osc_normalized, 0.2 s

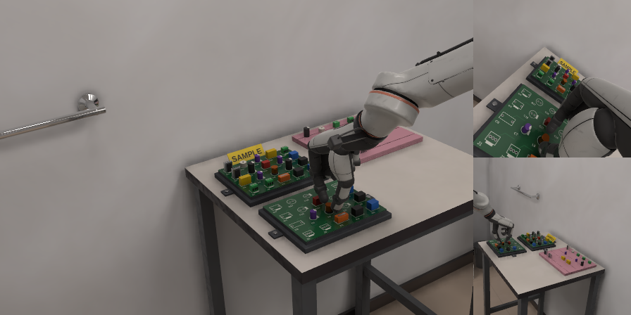R 589 208 52, 4 2 -100, 100 3 4, 8, tips 22 47 176, 22 86 178, 9 64 89, -14 61 80, -32 60 72. Base. Camera -234 803 654, 81 -39 -44, -46 -88 -8

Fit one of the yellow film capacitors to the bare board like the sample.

[0.040, -0.059, 0.094, 0.000, 0.000, 0.000, 0.92, -0.001, 0.008, 0.006, 0.000, 0.000, 0.000, -0.003, -0.005, 0.040, 0.001, -0.018, 0.037, -0.001, -0.011, 0.030, 0.000, 0.000, 0.000]
